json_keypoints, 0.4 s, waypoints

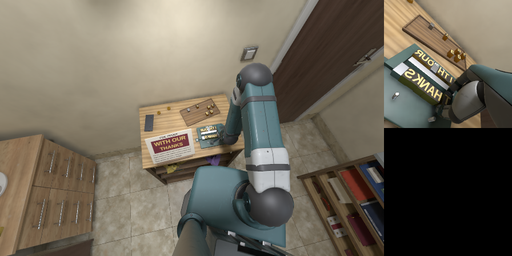R 442 121 32, -1 -5 -100, 94 33 -2, 8, tips 16 31 124, 15 64 125, 7 44 63. Base. Head 14 63. Camera 1 188 950, 44 11 -89, 24 -97 0
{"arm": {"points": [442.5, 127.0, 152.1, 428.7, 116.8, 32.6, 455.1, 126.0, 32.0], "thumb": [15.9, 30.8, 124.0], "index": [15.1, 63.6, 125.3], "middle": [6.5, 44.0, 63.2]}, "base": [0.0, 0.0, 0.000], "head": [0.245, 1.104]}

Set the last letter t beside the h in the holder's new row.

{"arm": {"points": [439.7, 131.0, 150.8, 429.4, 123.2, 31.1, 448.3, 129.7, 30.7], "thumb": [16.1, 39.0, 121.8], "index": [16.1, 55.6, 123.1], "middle": [6.5, 44.1, 63.1]}, "base": [0.1, 0.0, 0.000], "head": [0.243, 1.103]}
